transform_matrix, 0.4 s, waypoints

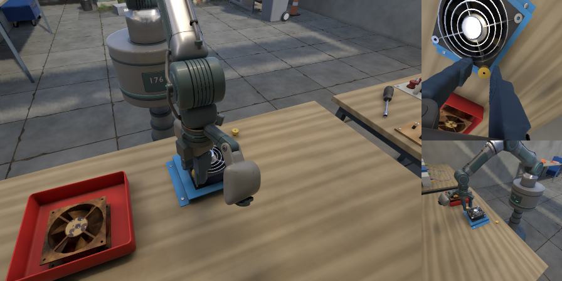R 722 -41 81, -1 0 -100, 97 25 -1, 38. Camera 1027 -148 503, -67 30 -68, 40 92 1
matrix: -0.253 0.967 -0.009 0.722 0.967 0.253 -0.003 -0.041 -0.001 -0.010 -1.000 0.081; gripper: 0.038

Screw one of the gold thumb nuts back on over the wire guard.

matrix: -0.922 0.387 -0.007 0.713 0.387 0.922 -0.003 -0.030 0.005 -0.006 -1.000 0.081
